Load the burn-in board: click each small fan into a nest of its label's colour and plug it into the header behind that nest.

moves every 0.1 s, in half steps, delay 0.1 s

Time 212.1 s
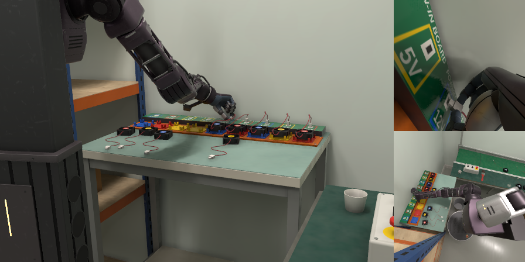C514 R531582619560577481543489589004t515526590i515548592m506538553r491536548l482535543e485538541

R496502501
R493502503
R489500502
R487500504
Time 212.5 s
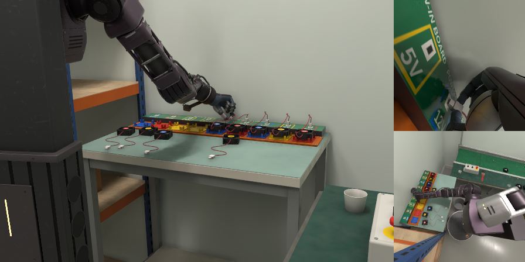C514 R531582620560577481543489589004t515526590i515548592m506538553r491536547l482535543e485538541

R487500505
R489500506
R489502506
R491504504
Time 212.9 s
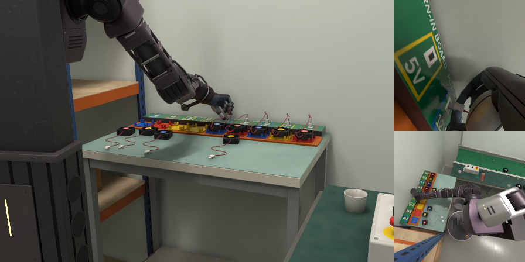C514 R529582620560577481543489590004t514526590i515548592m506538553r491536547l482535543e484538542

hold
R496504499
hold
R498504500
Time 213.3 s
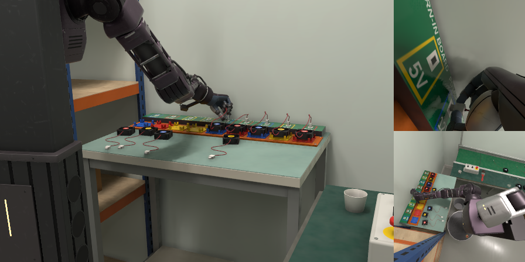C514 R528582621560577481543489590004t514526590i515548592m506538553r491536547l482535543e484538542

hold
R498504500
hold
hold
R498504500496502501500t503514494i503487492r500500501
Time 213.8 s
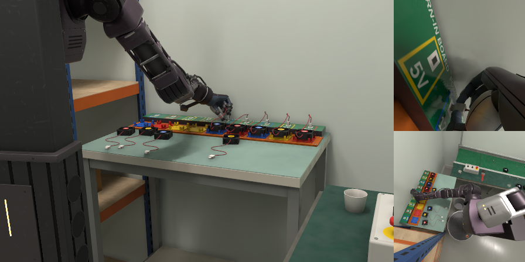C514 R528582621560577481543489590004t514526590i515548592m506538553r491536547l482535543e484538542

R500502500493502503500t504521488i505480485m500500501l500500501
R500502500495502503500t505524485i506478482
R498504500t505525484i506477481m500500499r500500499l500501500
Rm500500499
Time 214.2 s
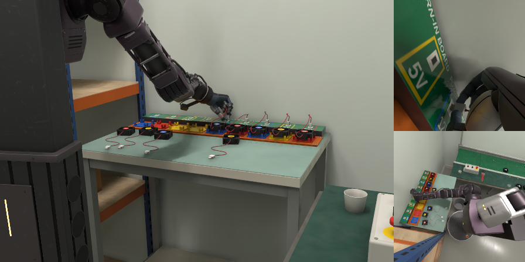C514 R528582621559578478544492589004t515526590i515547592m506538554r491536548l482535544e483537543

R498508500t504526483l500500499
R498512500502500498500
R498514502
R498518500502500498500
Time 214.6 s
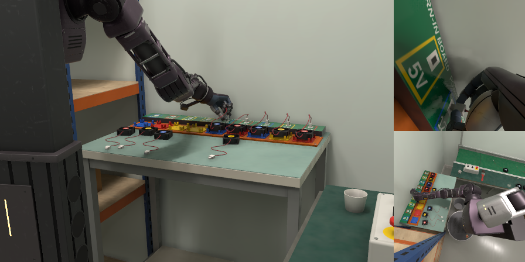C514 R528582620559578479544490589004t515527591i515548592m506538553r491536547l481535543e483537543

R498520502
R496518499
R496518499500500500500
hold
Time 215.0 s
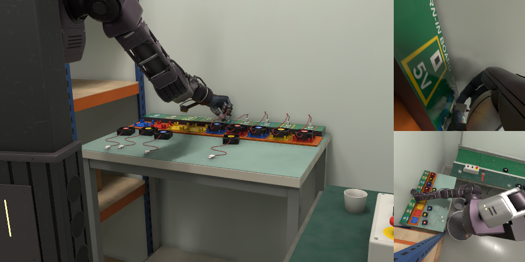C514 R528583621560577480544489589003t513527590i515548592m506538553r491536547l481535543e483538543

R498516500500500500500
R498512500
R498506500
hold
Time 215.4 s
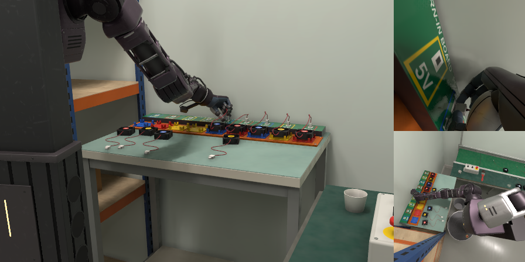C514 R528583621560578481544488589003t513527590i515548592m506538553r491536547l481535543e483538543

hold
R498502500500500498500t504520488i505481486
R498500500502500498500t501507497i501492496
R498500498504500499500t500499500i500501500
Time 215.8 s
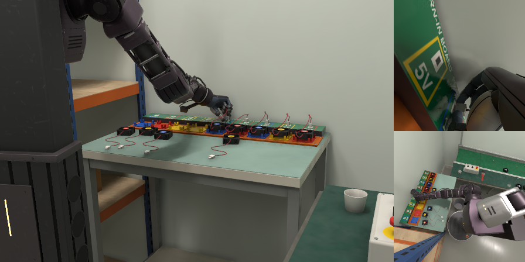C514 R528583621560577481544488589003t513527590i515548592m506538553r491536547l481535543e483538542

R498498498505500497500t500497500i500503500
R500496498t500494501i499505500
R500492500t501495500i499506499m500499504r500500503l500499503
R500480500t502497500m500500505r500499503
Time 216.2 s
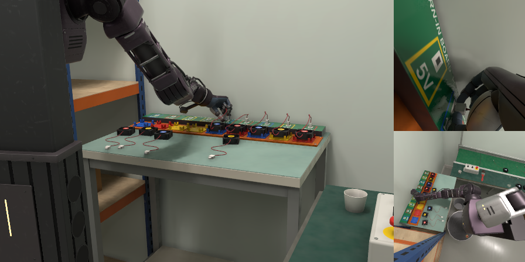C514 R528583621561577483544485589009t513523591i515552592m506538553r491536547l481535543e483539541

R498470500t502502500i500502499m500500505r500498506l501499505
R498476500t501503500m500500505l501500503
R498488500m500499504r500500503l500500502
Rm500499503r500500502l500500501
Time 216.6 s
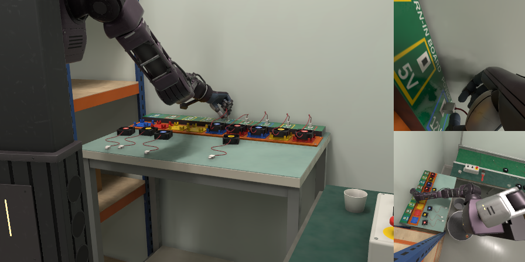C514 R528579621561577483544485589010t514524591i515554591m506537560r492534553l482534548e484539541

Rr500500502l500500501
hold
R500498500t500504500i500496500l501499502
R502496498
R502494498t500504500i500495500
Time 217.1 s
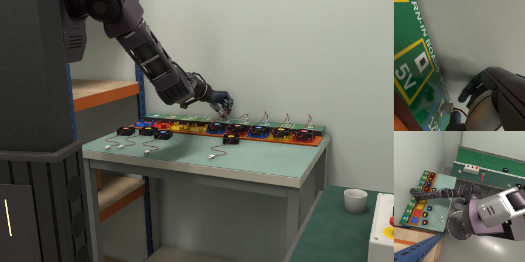C514 R528579621561577483544485589004t515527590i515552591m506536562r492534555l482533550e484539541

Ri501495500
R498498498i501495500
Rt500502500i501495500
Rt500503500i500495500
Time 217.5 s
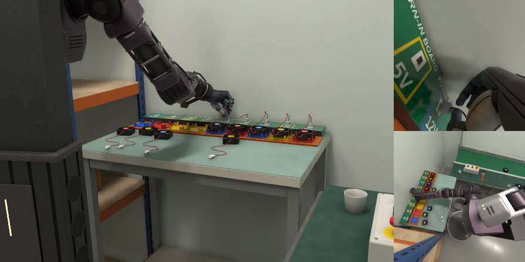C514 R529578620561577483544485589000t515529591i516546592m506536562r492534555l482533550e484539540

Rt500504500i500496500
Rt500504500i501496499
Rt500504500i501495499
Rt500505499
Rt500505499
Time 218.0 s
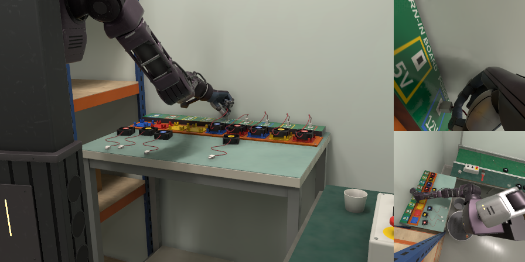C514 R529578620561577483544485589000t515533591i517542592m506536562r492534555l482533550e484539540

Rt500505499
R498500500t501503498i501496497
R498502500t501507495i501492494m500500498r500500498l500500498
R498504500t502511493i502489491m500500497
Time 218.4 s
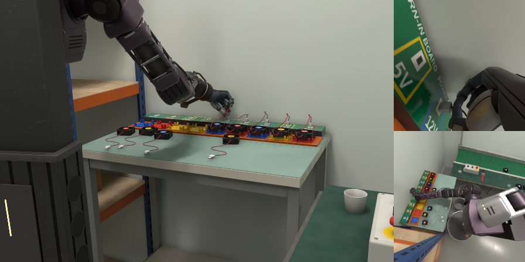C514 R529578621561577483544485589000t515533591i518541592m506536561r492534555l482533550e484539541

R498508500t501512493i501489491r500500497l501500498
R498512500m500500497l501500498
R498518500r500500498
R498524500m500500497r500500498l500500498
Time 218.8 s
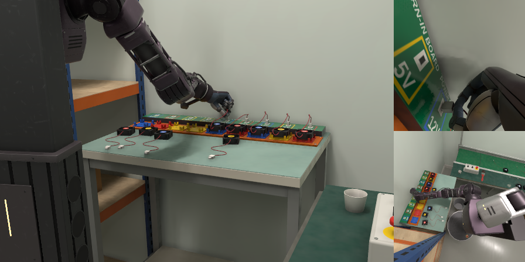C514 R529579621562577483544485589000t514534590i516541591m506536558r492534552l483533547e484538541

R498528498r500500498l500500498
R496532497t502510495m500500497r500500498
R496534499i502489494r500500498l500500498
Rr500500498l500501498
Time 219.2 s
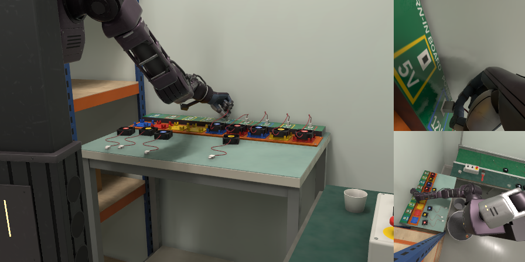C514 R529580620562577484544483588000t514535589i516542590m506536554r492534550l482533545e484538542

R498526500m500501499r500501498
R498514500
R498506502m500501499l500501499
R498500502r500501499
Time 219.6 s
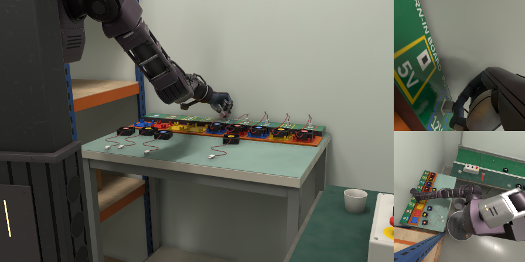C514 R529580621561577483544485589000t514534590i516541591m506537553r492534548l482534543e484538541

R498498500
R498498500l500501500
Rr499501499
hold
hold
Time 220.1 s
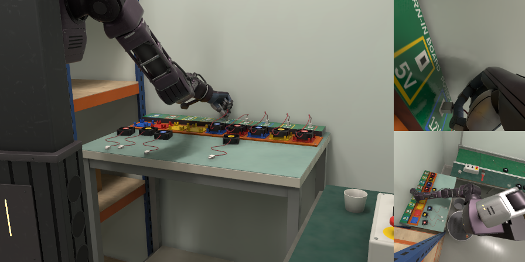C514 R529579621561577483544485589000t514534590i516541591m506538553r491536547l482535543e484539541

R496500499i502490493
Rt501505496i501496496m500500502r500500501l501499502
R494500499t501496499i499507499m500500505r500499503
Rt500491501i498513501m499499509r500499505l501498506
R496496499t501490501i498514501r500499504
R498494500t501492501i499509501
